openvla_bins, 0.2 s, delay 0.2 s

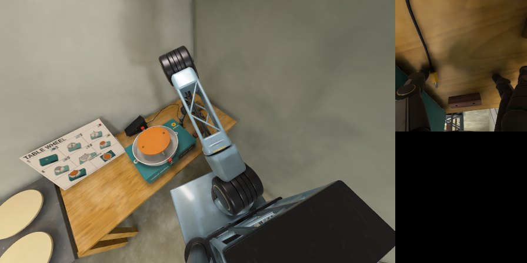R -62 -84 1152, 14 75 65, 90 -37 23, 149, tips 0 -87 176, 30 124 157, 0 85 178, -30 125 157. Camera 1627, 0 -59 -81

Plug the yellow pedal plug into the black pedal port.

130 127 128 128 128 128 201 128 131 128 128 128 128 128 122 127 128 128 128
